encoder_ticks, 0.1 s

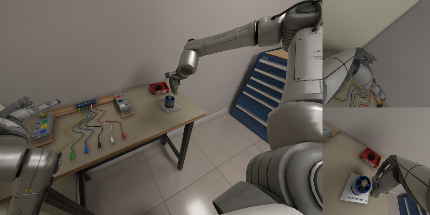R joints 106 80 -117 100 -106 44 -115, 643 -378 92, 0 0 -100, 97 -23 0, 11, tips 17 32 121, 18 69 123, 7 49 68, -11 47 60. L joints 26 22 -26 138 -17 -84 132, 616 171 239, 81 -58 -9, -57 -81 15, 104, tips 9 10 133, 25 -112 135, 7 -113 135, -11 -113 131. Torso joints 623. Base. Head -27 41. Camera 130 -40 509, 67 -34 -66, -45 -89 0
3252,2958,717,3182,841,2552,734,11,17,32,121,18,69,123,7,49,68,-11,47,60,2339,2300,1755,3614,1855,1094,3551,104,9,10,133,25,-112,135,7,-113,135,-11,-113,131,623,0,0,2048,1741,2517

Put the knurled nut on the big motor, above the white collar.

3248,2976,726,3190,891,2505,607,0,17,43,118,20,59,119,7,48,68,-11,46,61,2339,2300,1755,3614,1855,1093,3551,104,9,10,133,25,-112,135,7,-113,135,-11,-113,131,623,0,0,2048,1742,2517
